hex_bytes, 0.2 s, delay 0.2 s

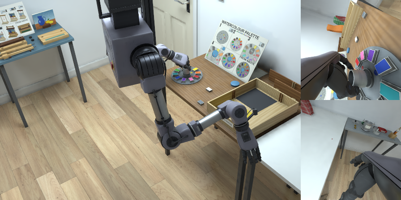R 371 1178 1104, 18 94 29, 25 24 -94, 96, tips 15 -12 123, 26 105 124, 5 106 125, -16 106 122, -40 102 103. L 140 1240 1932, 43 80 42, -79 10 60, 29, tips 15 -14 124, 23 -71 126, 5 -45 63, -12 -43 56, -28 -39 51. Base. Camera 1307, -5 61 79, 100 8 0

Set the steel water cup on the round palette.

80080080080080080000080080080080080080080080080080080080080080080082F7FC830800800800DD4800800800800800800800800800800800800800800800800800800
